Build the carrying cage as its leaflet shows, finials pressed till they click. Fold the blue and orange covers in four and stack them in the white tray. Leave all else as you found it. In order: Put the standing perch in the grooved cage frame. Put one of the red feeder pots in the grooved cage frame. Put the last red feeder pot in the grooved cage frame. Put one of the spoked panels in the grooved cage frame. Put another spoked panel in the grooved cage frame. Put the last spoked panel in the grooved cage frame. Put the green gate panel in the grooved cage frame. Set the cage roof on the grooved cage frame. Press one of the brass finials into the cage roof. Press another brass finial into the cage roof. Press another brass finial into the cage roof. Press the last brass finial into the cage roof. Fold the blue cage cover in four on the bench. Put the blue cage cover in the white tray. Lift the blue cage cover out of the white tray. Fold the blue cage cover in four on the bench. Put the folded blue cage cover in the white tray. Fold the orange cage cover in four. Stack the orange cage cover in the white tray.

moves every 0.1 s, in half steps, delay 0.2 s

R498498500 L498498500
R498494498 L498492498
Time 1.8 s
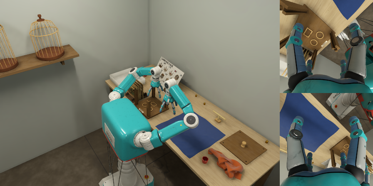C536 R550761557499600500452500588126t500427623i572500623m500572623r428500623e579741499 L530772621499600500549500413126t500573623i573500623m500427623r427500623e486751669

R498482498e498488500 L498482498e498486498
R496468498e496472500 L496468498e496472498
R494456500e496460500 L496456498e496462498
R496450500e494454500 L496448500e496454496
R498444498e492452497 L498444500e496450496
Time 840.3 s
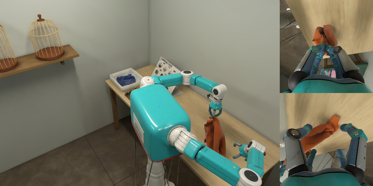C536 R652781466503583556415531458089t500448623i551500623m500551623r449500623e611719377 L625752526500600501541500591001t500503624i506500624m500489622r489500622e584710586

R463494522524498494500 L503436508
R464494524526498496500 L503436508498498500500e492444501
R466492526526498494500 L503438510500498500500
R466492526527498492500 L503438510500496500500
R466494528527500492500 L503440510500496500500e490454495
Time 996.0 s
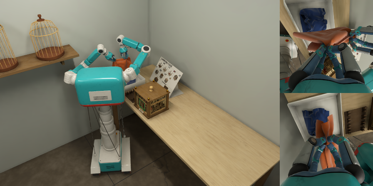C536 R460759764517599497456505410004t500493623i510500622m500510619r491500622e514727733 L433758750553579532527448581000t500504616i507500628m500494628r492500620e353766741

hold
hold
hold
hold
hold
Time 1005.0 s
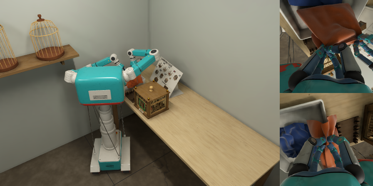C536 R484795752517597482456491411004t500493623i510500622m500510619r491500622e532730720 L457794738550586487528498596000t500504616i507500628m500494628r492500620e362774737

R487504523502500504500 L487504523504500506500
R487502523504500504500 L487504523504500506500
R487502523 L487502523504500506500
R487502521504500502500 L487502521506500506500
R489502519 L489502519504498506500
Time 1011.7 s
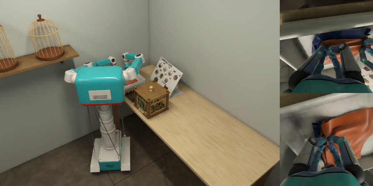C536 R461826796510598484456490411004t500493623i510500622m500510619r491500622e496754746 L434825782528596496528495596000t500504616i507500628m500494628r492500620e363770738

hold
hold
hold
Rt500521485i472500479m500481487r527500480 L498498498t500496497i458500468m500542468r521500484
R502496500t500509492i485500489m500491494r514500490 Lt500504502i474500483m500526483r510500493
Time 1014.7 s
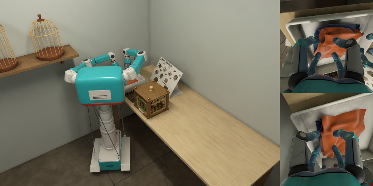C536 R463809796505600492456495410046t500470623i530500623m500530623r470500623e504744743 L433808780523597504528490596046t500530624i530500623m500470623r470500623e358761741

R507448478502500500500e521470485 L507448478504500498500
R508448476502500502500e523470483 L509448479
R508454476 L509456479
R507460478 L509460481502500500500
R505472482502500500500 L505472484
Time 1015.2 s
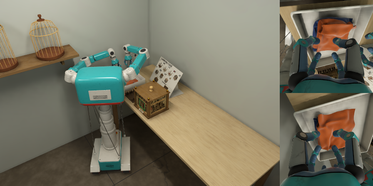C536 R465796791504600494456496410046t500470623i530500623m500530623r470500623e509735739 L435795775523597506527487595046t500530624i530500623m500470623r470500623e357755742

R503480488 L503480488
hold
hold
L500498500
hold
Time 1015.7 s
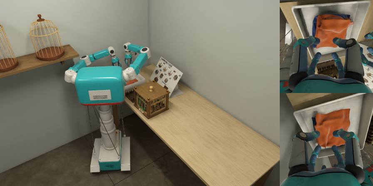C536 R466792789504600495456497410046t500470623i530500623m500530623r470500623e512733738 L436791773523597507527486595046t500530624i530500623m500470623r470500623e357752742

hold
R498520504502498502500 L500522506502500502500
R495542512504496504500 L497546516504500504500e506530496
R495556514504494504500 L497558520504500506500
R495556512504494502500 L497556518502500506500
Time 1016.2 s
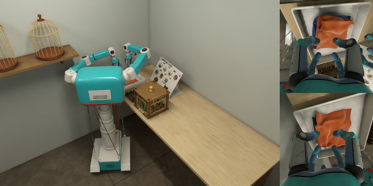C536 R465796790503600496458497409046t500470623i530500623m500530623r470500623e511736738 L435796775522597508528486595046t500530624i530500623m500470623r470500623e358755741

R497554510506496502500 L497554512502500506500
R497552508506494504500 L499554510504500504500
R498554506504494504500 L499554510504500504500
R498556506502494502500 L500552506500500504500
R498556504502494500500e492528507 L500552502
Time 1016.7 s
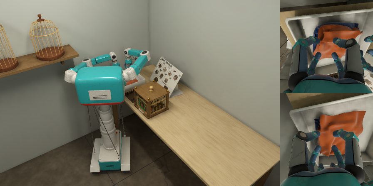C536 R464812793500600499463499407046t500470623i530500623m500530623r470500623e511744740 L435811779517598510528485595046t500530624i530500623m500470623r470500623e361762740

R500552502e492522505 L500546502500500502500
R500532500500498500500 L500528500
L500506500
hold
hold
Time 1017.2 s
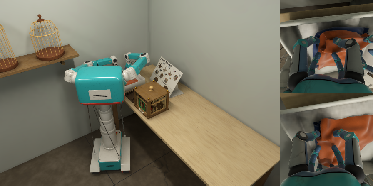C536 R464823794500600499466499406046t500470623i530500623m500530623r470500623e510749741 L435821780515598509529486595046t500530624i530500623m500470623r470500623e363766738

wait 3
R500496498
hold
hold
R500498498 L500500498
R500504498 L500504498
R500508498 L500508498
R500510498 L500508498
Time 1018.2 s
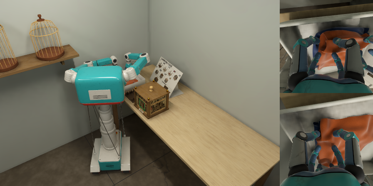C536 R464823794500600500466499406046t500470623i530500623m500530623r470500623e510749741 L435822780515598510529486595046t500530624i530500623m500470623r470500623e363766738

R500508500 L500508498
R500508500 L500508498
R500508498 L500510498
R500510498 L500508498
R500510498 L500508498
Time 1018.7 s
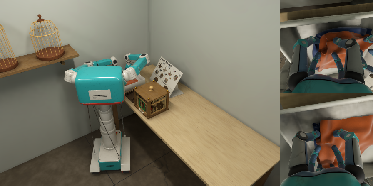C536 R464826794500600500466499406046t500470623i530500623m500530623r470500623e509751741 L435825780515598509529486595046t500530624i530500623m500470623r470500623e364768737

R500508498 L500508498
R500508498 L500508498
R500508498 L500508498
R500510498 L500508498
R500508500 L500508500
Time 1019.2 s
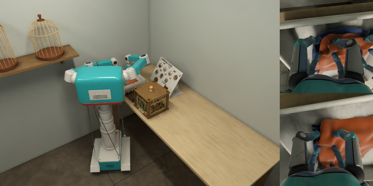C536 R464829794500600499466499406046t500470623i530500623m500530623r470500623e509753741 L435827780515598510529486595046t500530624i530500623m500470623r470500623e364769737

R500508500 L500508500
R500506498 L500506498
Rr501500500
hold
hold
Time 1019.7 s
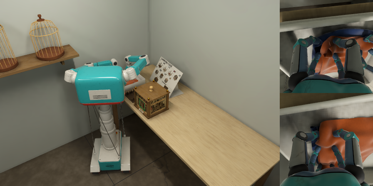C536 R464832794499600499466499406046t500470623i530500623m500530623r470500623e508754742 L435830780515598509529486595046t500530624i530500623m500470623r470500623e365770737

R500500498 L500498498
Rm500499500 L500500498
R500500498 Lr501500500
L500502498
R500502498
Lt500499499
L500498500
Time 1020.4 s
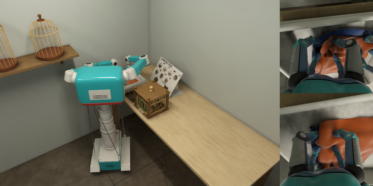C536 R464832794499600499466499406046t500470623i530500623m500529623r470500623e508755742 L435831780515598510529486595046t500530624i530500623m500470623r470500623e365771736

Rr501500500 L500500500
R502500500
Rm500501500 L500500498
R500502498 L500500498
hold
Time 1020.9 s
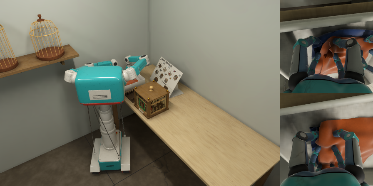C536 R464832794499600499466499406046t500470623i530500623m500529623r470500623e508755742 L435831780516598510529486595046t500530623i530500623m500470623r471500623e365771736

L500500500
hold
hold
R500496498i499500499 L500494498
R500490498 L498488498t500500501
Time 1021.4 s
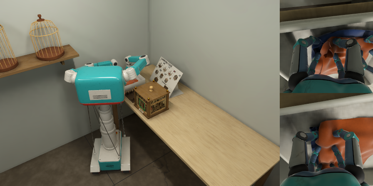C536 R464833794499600499466499406046t500470623i530500623m500529623r470500623e508755742 L435831780515598509529486595046t500529623i530500623m500470623r471500623e365771736

R500478498 L498478498
R500466500 L498468498r499500500
R500454500502500498500 L498456496
R500446498i501500501 L496446496500498500500
R498438498r499500500 L494438496500498498500
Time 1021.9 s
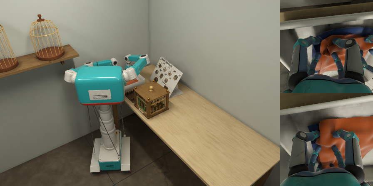C536 R464827794500600500466500406046t500470623i529500623m500530623r471500623e509752741 L434825780515598510529486595046t500530624i530500623m500470623r470500623e363768738

R500436496500502500500 L496436496
R498434494498504498500 L498434494500500496500r501500500
R503432492496506498500 L501434490498500494500
R503434488496508498500 L501436486498500494500
R503434486496508498500 L503436484498500496500
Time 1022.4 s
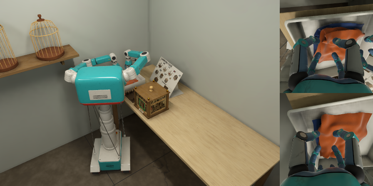C536 R464808793502600499462499407046t500470623i530500623m500530623r470500623e511744740 L434807778519598509527486595046t500529624i530500623m500470623r470500623e359760740

R503438484496506498500e500466494 L507440480498500496500
R503444482496506498500e500468494 L507444482498502494500
R503456484496504498500e503474492 L505454484
R503462488498504498500e502482494 L505462486498500498500
R505476490e502490496 L505478488498500498500
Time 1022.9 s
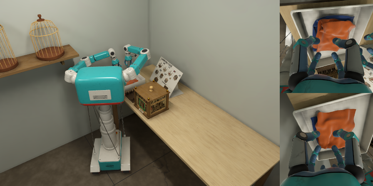C536 R465795790504600495457497410046t500470623i530500623m500530623r470500623e512736738 L435794774523597508527486595046t500529624i530500623m500470623r471500623e357754742

R502484494498502500500 L502484494
R500492496
hold
hold
hold
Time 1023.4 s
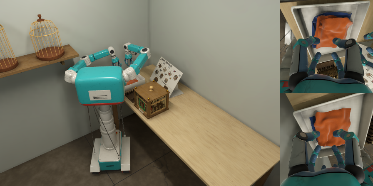C536 R466792789504600494456497410046t500470623i530500623m500530623r470500623e512734738 L436791773524597507527486595046t500529624i530500623m500470623r471500623e357753742

hold
hold
R498498498
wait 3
R502496498t500492500i508500500m500508500r492500500 L498496494t500508500i507500501m500492500r492500500
R502492496t500483500i516500500m500517500r483500500 L497496490t500516500i516500501m500484500r484500500
R504486492t500482500i518500500m500518500r482500500 L493494484t500518499i518500500m500482500r481500500
R507482490 L491494477500500498500
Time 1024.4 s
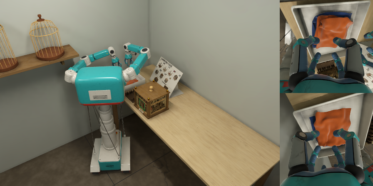C536 R466792789504600494456497410060t500463623i536500624m500536623r464500623e512734738 L435791773524597507527486595059t500537624i536500624m500464623r465500623e356753742

R511480489 L490494473
R511478489 L488494469502500498500
R511478489 L486494467502500498500m500498500
R511478489 L486494467
R511478489 L486492469500500498500
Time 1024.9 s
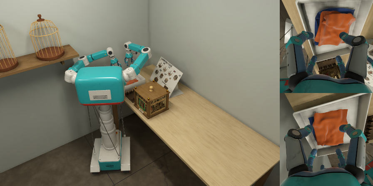C536 R468787787504600494456497410084t500451623i549500624m500549623r451500623e515732735 L433790766525596508527485595084t500549623i549500623m500452623r451500623e350754743

R509478487 L488492469
R509478489 L488494471500500498500
R509482491 L490494475e486510501
R506486492 L493494484e492512499
R502490494 L497496488e496506500
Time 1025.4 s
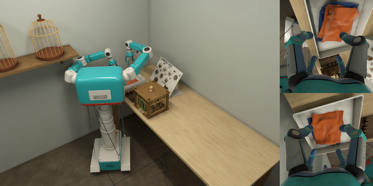C536 R471782784504600494456497410084t500451623i549500624m500549623r451500623e517730733 L429789758527596509527484595085t500549623i549500623m500451623r451500623e345756744

hold
hold
hold
hold
hold
L500498498502500498500 B493500500
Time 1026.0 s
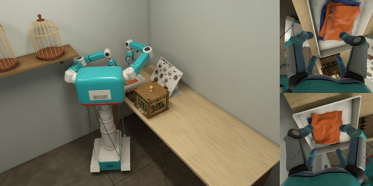C536 R471782784504600494456497410084t500451623i549500624m500549623r451500623e518729733 L429789757527596508527484595085t500549623i549500623m500451623r451500623e344757744

B480500500
B467500500
B456500501
B447500501
B441500501
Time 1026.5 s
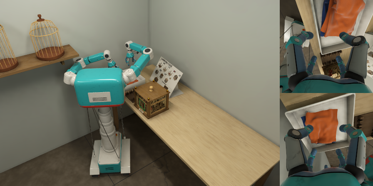C536 R471781770504600494456497410084t500451623i549500624m500549623r451500623e518729719 L429789744528596509527483595085t500549623i549500623m500451623r451500623e344757731

B438500501
B439500502
L500496498 B443500502
B451500502
B462500502
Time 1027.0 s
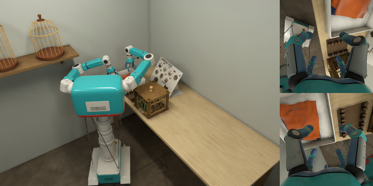C536 R473781739504600495456497410084t500451623i549500624m500549623r451500623e519729688 L430789712528596509527483595085t500549623i549500623m500451623r451500623e346757699

B474500502
hold
hold
hold
hold
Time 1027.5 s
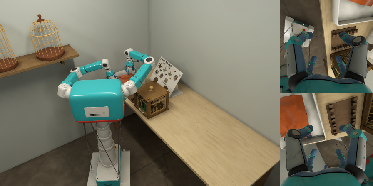C536 R472782728504600494456497410084t500451623i549500624m500549623r451500623e519729677 L430789701528596509526483595085t500549623i549500623m500451623r451500623e346757688

hold
hold
hold
hold
hold
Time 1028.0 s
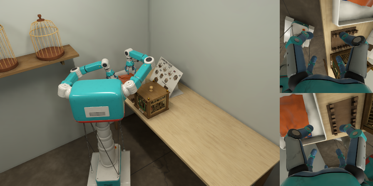C536 R472782729504600494457497410084t500451623i549500624m500549623r451500623e519729677 L430789702527596509526483595085t500549623i549500623m500451623r451500623e346757688

B500500500
hold
hold
hold
hold
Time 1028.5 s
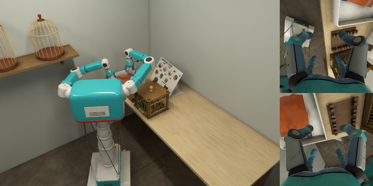C536 R472782728504600494457497410084t500451623i549500624m500549623r451500623e519729677 L430789702527596509526483595085t500549623i549500623m500451623r451500623e346757688

hold
hold
hold
hold
hold
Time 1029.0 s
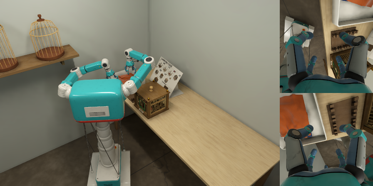C536 R472782728504600494457497410084t500451623i549500624m500549623r451500623e519729677 L430789701527596509526483595085t500549623i549500623m500451623r451500623e346757688

hold
hold
hold
hold
hold
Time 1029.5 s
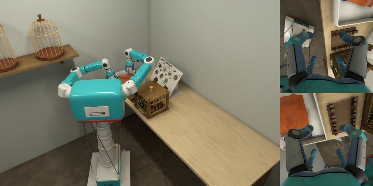C536 R472782728504600494457497410084t500451623i549500624m500549623r451500623e519729677 L430789701527596509526483595085t500549623i549500623m500451623r451500623e346757688

done
